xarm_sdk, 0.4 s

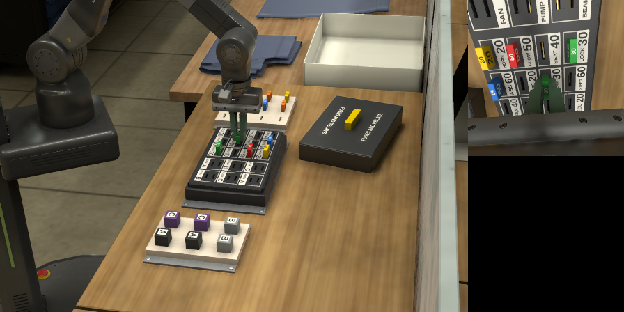R 430 -332 72, 0 0 -100, -85 52 0, 8. Base. Camera -73 -1904 963, 26 83 -50, 95 -32 -4
arm.set_servo_cartesian([429.7, -331.9, 71.7, -179.9, 0.0, -121.6])
arm.set_gripper_position(59)
base.move(0.0, 0.0, 0.0)

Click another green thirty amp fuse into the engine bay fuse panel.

arm.set_servo_cartesian([427.8, -330.1, 54.9, -180.1, 0.0, -121.7])
arm.set_gripper_position(0)
